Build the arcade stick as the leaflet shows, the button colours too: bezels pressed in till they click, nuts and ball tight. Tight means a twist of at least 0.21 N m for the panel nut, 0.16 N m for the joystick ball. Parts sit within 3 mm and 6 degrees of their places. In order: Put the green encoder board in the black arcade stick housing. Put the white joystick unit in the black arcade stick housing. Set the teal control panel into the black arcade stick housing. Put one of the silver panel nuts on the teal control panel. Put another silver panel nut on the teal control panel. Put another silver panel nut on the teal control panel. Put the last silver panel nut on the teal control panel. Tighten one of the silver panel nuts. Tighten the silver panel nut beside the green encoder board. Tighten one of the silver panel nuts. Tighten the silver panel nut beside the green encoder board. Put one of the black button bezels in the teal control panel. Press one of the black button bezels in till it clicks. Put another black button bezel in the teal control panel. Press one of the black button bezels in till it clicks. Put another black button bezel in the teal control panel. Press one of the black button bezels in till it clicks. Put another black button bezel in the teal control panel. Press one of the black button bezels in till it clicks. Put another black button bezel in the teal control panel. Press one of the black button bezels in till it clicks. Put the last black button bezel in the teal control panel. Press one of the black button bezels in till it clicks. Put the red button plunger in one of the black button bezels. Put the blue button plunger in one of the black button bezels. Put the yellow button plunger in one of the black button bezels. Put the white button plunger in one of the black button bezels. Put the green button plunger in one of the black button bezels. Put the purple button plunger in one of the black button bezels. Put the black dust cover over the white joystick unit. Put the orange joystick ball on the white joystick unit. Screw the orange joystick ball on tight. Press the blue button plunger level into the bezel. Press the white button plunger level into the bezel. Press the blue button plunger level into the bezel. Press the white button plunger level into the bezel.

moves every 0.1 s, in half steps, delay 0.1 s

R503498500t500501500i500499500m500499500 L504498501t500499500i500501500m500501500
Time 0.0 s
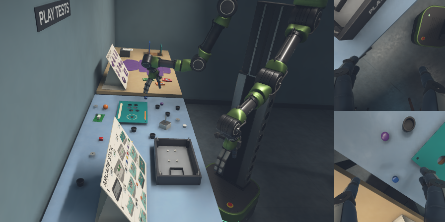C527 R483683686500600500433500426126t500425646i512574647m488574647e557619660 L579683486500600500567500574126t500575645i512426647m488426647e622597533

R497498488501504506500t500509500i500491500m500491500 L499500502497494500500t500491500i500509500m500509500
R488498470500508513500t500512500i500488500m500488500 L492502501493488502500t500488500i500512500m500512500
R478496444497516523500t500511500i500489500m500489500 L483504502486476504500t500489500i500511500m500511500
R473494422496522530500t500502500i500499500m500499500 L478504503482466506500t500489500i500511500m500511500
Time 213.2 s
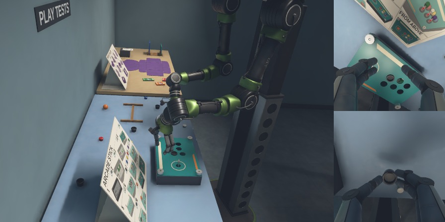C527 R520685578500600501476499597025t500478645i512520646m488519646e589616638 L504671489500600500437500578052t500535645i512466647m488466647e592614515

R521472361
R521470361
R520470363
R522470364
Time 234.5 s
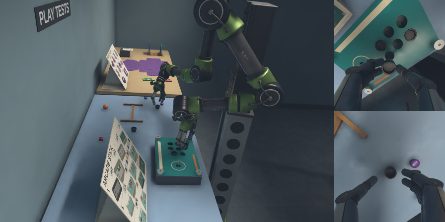C527 R494693655499600500564501577052t500465645i512535646m488534647e554617600 L532676506500600500564500577025t500522645i512481646m488479646e600591477

hold
hold
L498500499
hold
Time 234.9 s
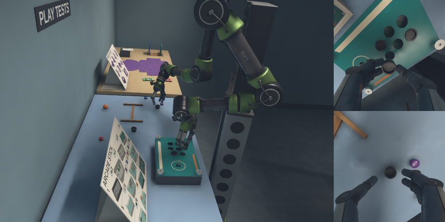C527 R494693655499600500564501577052t500465645i512535646m488534647e554617600 L531676506500600500564500577025t500522645i512481646m488479646e600591478

hold
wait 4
L496518505
L493536509
L491546511
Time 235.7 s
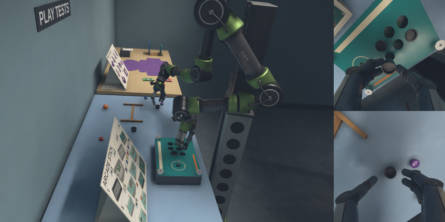C527 R494693655499600500564501577052t500465645i512535646m488534647e554617600 L531678507500600500564500577025t500522645i512481646m488479646e598592477

L495542506
L498532503
L500524500
L502518501
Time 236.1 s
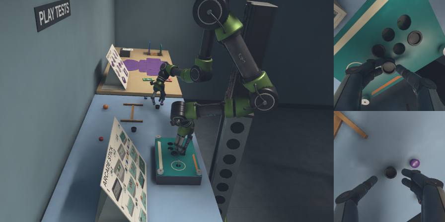C527 R494693655499600500564500577052t500465645i512535646m488534647e554617600 L530684508500600500564500577025t500522645i512481646m488479646e595594474

L501516498
hold
hold
hold
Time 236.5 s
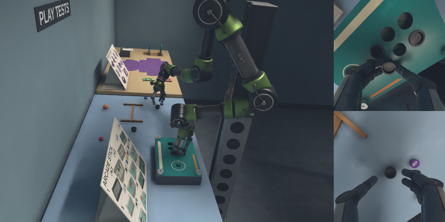C527 R494693655499600500564501577052t500465645i512535646m488534647e554617600 L530686508500600500564500577025t500522645i512481646m488479646e595595475

L500500500
hold
hold
hold
Lt500494499i500505499m500506499
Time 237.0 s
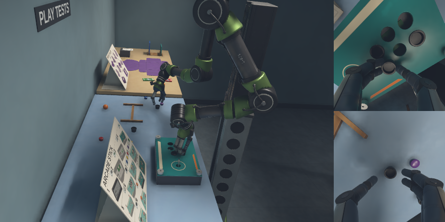C527 R494693655499600500564501577052t500465645i512535646m488534647e554617600 L530686508500600500564500577025t500522645i512481646m488479646e595595474

Lt500499500i500501500m500501500
Lt500502500i500498500m500498500
Lt500503500i500497500m500497500
Lt500503500i500496500m500496500
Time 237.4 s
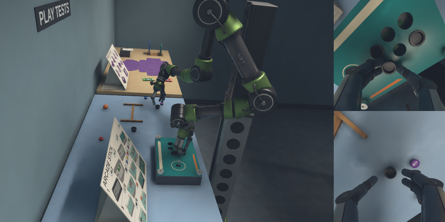C527 R494693655499600500564501577052t500465645i512535646m488534647e554617600 L530686508500600500564500577028t500524645i512479647m488477647e595595474

Lt500502500
Li500496500
Lt500501500
Lt500501500
hold
Lt500501500i500499500
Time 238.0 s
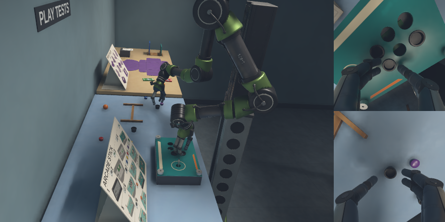C527 R494693655499600500564501577052t500465645i512535646m488534647e554617600 L530686508500600500564500577036t500527645i512474647m488474647e595595474

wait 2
L502496501
L506492505
L518492517
L527494527
L530502526
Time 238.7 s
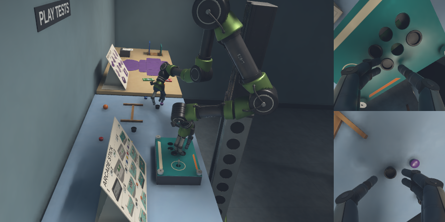C527 R494693655499600500564501577052t500465645i512535646m488534647e554617600 L531685509500600500564500577036t500527645i512474647m488474647e594594470

L522506517
L511512509
L503512505
L502510504
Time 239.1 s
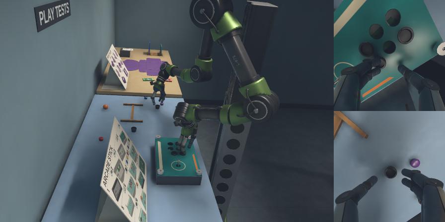C527 R494693654499600500564500577052t500465645i512535646m488534647e554617600 L535686512500600500564500577037t500527645i512473647m488474647e586593453

hold
hold
hold
R500516500500500497500t500501500i500499500m500498500 L500492500t500503500i500499500m500498500
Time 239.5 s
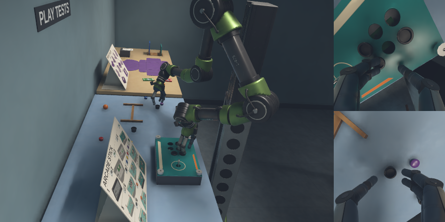C527 R494693655499600500564501577052t500465645i512535646m488534647e554617600 L535687512499600499564501577037t500527645i512472647m488473646e585593452

R500530500t500505500i500495500m500495500 L496480502t500508500i500493500m500492500
R502540501 L471474510501494498500i500492500m500491500
R502536501t500505500i500495500m500495500 L441474522500488500500i500494500m500494500
R503524500t500505500i500495500m500495500 L409476535500482500500i500498500m500498500
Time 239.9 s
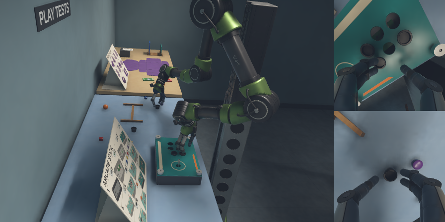C527 R494698655501600500564500577043t500470645i512530646m488530647e552617601 L531683514500600500562500579051t500534645i512466647m488466646e587595457

Rt500505500i500495500m500495500 L389478540500482500500
Rt500505500i500495500m500495500 L380478542500480500500
Rt500505500i500495500m500495500 L375478541500480500500
Rt500505500i500496500m500495500 L375476541500480500500
